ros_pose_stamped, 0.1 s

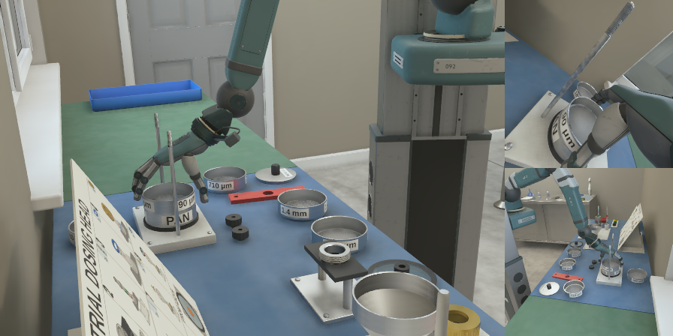R 221 -574 71, 7 -13 -99, 19 -97 14, 96, tips 15 -19 120, 21 113 120, 4 113 122. Base. Camera 1243 -325 494, -94 -8 -33, -7 100 -4
pose: {position: {x: 0.2207, y: -0.5742, z: 0.0707}, orientation: {x: 0.992, y: 0.098, z: 0.029, w: 0.069}}
gripper: {position: 0.0960}
thumb: {thumb_x: 0.0153, thumb_y: -0.0190, thumb_z: 0.1197}
index: {index_x: 0.0209, index_y: 0.1128, index_z: 0.1201}
middle: {middle_x: 0.0043, middle_y: 0.1128, middle_z: 0.1216}
base: {forward: 0.0000, left: 0.0000, turn_left: 0.000}

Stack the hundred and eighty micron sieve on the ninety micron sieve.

pose: {position: {x: 0.2208, y: -0.5743, z: 0.0740}, orientation: {x: 0.992, y: 0.098, z: 0.030, w: 0.067}}
thumb: {thumb_x: 0.0153, thumb_y: -0.0215, thumb_z: 0.1172}
index: {index_x: 0.0214, index_y: 0.1154, index_z: 0.1180}
middle: {middle_x: 0.0043, middle_y: 0.1164, middle_z: 0.1191}
